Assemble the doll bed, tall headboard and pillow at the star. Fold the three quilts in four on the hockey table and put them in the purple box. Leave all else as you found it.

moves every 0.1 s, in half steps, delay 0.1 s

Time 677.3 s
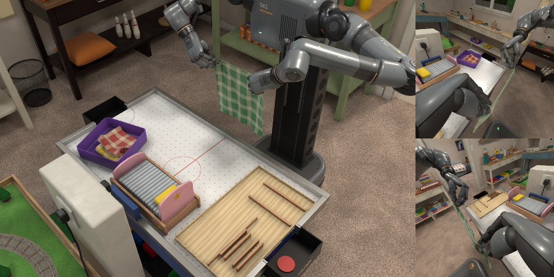C544 R501696561569571512492524403000t515540624i524550625m506550625r487547621e470650669 L540696523512571569597476508000t514459624i524448625m506448625r487452621e648670490

R500554500 L499552498497500504500
R497552499499498503500 L499554498
R496552497499498503500 L497554499496500502500
R495552496497500504500 L495552496496498502500
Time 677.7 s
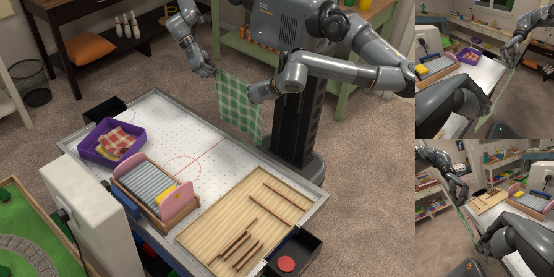C544 R501707561568572512492523403000t515540624i524550625m506550625r487547621e470656669 L540707522511572568597477508000t514459624i524448625m506448625r487452621e649674491

R488548490493508508500 L490546489492492506500
R480542483491516514500 L485540483489486508500
R477532478491516514500 L477532478487484509500
R472526472493516513500 L471526470487484509500
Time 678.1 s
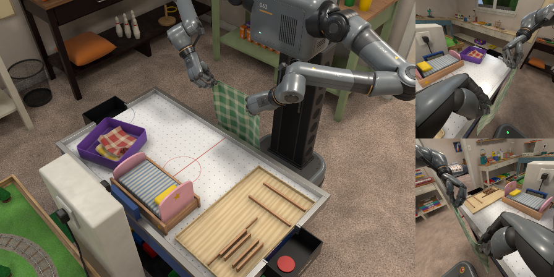C544 R498719558564577504484518403000t515540624i524550625m506550625r487547621e470662668 L537718519503577564597482516000t514459624i524448625m506448625r487452621e649678493

R465524468493516513500 L467522467489484508500
R465522468490516512500 L466522466489484508500
R467520467492514511500 L466520466489484508500
R467520467495514512500 L467520467490486507500
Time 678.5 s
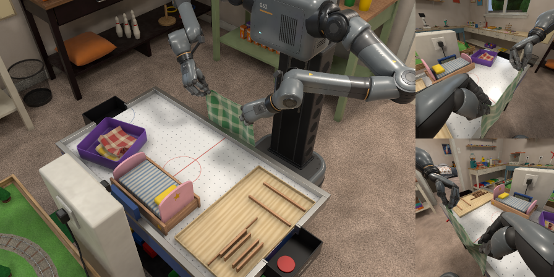C544 R491723551558581493474511404000t515540624i524550625m506550625r487547621e469666667 L530723513493582558596489527000t514459624i524448625m506448625r487452621e648681493

R467520467494514510500 L467520467489486506500
R465520467496514509500 L466518466489486506500
R465518467496514509500 L466518466491486505500
R465516467494514510500 L465516464491486505500
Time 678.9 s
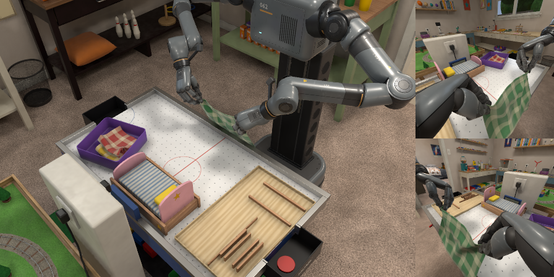C544 R484728544551585485464505407000t515540624i524550625m506550625r487547621e469674664 L523728505484585550593495538000t514459624i524448625m506448625r487452621e644687493

R465516467494514510500 L466514466491486505500
R465514467496514509500 L466514466489486506500
R464512465496514509500 L464512465489486506500
R464510465496512509500 L464510465491488505500
